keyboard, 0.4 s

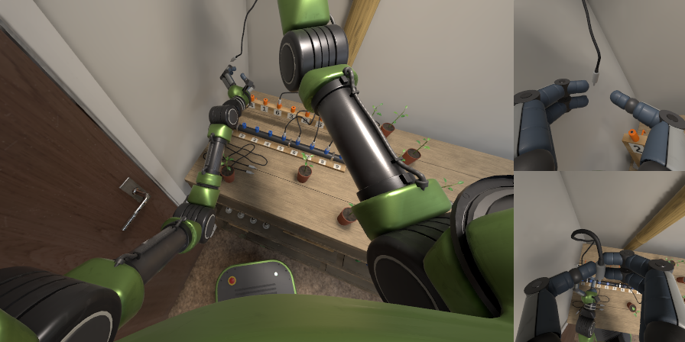R 10 111 713, 16 77 62, 98 -7 -17, 5, tips 0 -11 128, 12 11 130, -12 12 130. L -75 453 712, -10 -23 97, 79 57 22, 27, tips 0 23 129, 12 -22 130, -12 -21 131. Base. Camera 1608, 0 86 51, 100 0 0

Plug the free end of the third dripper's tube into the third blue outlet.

R> x5 L> a3 r4 w7 i2 q1 j3
